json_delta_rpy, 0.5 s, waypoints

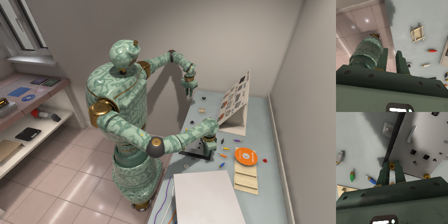R 586 -99 39, 0 0 -100, -55 84 0, 14. L 393 313 133, 1 0 -100, 91 -42 1, 21. Base. Camera 617 -753 857, -27 73 -63, 95 31 -5

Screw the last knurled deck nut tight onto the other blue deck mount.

{"right": {"position": {"x": 0.3, "y": 0.2, "z": -0.5}, "rotation": {"roll": 0.1, "pitch": 0.1, "yaw": 52.9}, "grip": 0.26}, "left": {"position": {"x": 0.3, "y": 0.0, "z": -0.1}}, "base": {"forward": 0.1, "left": -0.1, "turn_left": 0.0}}
